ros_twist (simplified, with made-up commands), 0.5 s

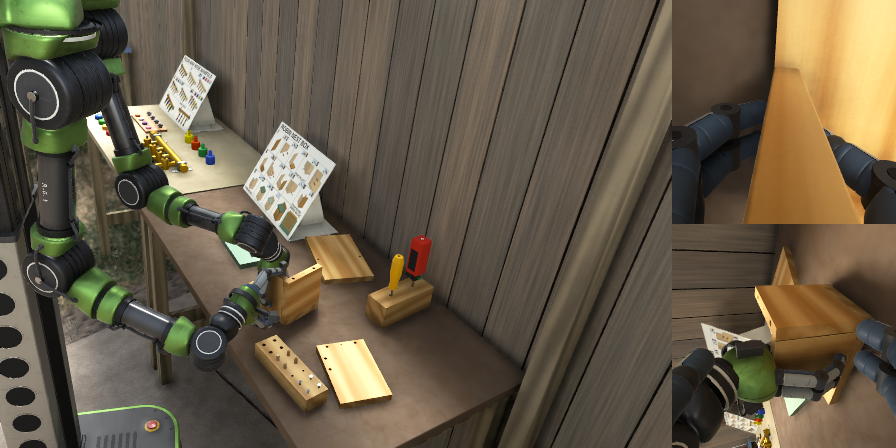R 470 -183 1008, 68 66 -32, -14 -32 -94, 96, tips 0 -57 145, 12 56 146, -12 56 147. L 491 -52 899, 0 1 -100, 85 53 1, 18, tips 0 17 144, 12 -18 146, -12 -18 146. Base. Camera 257 -1195 1781, 28 83 -48, 96 -26 11

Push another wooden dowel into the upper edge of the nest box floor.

right_twist: {linear: {x: -0.001, y: 0.000, z: 0.000}, angular: {x: 0.00, y: 0.00, z: 0.00}}
right_gripper: {position: 0.097}
right_thumb: {thumb_x: 0.000, thumb_y: 0.000, thumb_z: 0.000}
right_index: {index_x: 0.000, index_y: 0.000, index_z: 0.000}
right_middle: {middle_x: 0.000, middle_y: 0.000, middle_z: 0.000}
left_twist: {linear: {x: -0.001, y: 0.001, z: 0.002}, angular: {x: 0.00, y: 0.00, z: 0.00}}
left_gripper: {position: 0.034}
left_thumb: {thumb_x: 0.000, thumb_y: 0.015, thumb_z: 0.003}
left_index: {index_x: 0.000, index_y: -0.011, index_z: 0.000}
left_middle: {middle_x: 0.000, middle_y: -0.012, middle_z: 0.001}
cmd_vel: {linear: {x: 0.000, y: 0.000}, angular: {z: 0.000}}
